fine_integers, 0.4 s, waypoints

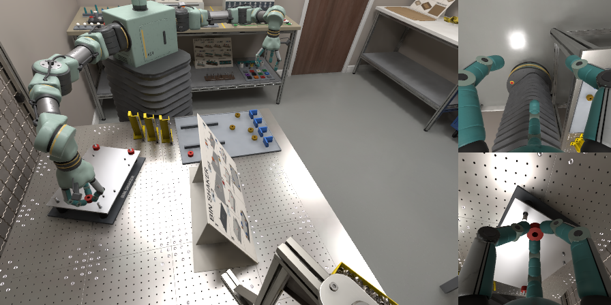R 497 -647 112, 0 1 -100, -84 -55 -1, 18, tips 0 -16 146, 15 9 146, -15 9 146. L 487 423 179, 0 1 -100, 97 -23 0, 94, tips 0 55 146, 47 -27 147, -47 -27 147. Base. Camera 1085 -785 767, -40 60 -69, 80 60 6
49674,-64712,11185,-27552,14903,-8,1771,0,-1589,14558,1468,877,14581,-1522,879,14560,48688,42310,17890,-24596,-19496,-127,9362,0,5528,14646,4728,-2745,14651,-4714,-2730,14666,0,0,0

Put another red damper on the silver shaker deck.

50385,-63965,11432,-27561,14900,-7,337,0,-489,14007,-41,1,13729,1,11,13709,48789,42434,17773,-24685,-19486,-65,9258,0,5529,14645,4700,-2711,14645,-4681,-2738,14592,-8,-36,4
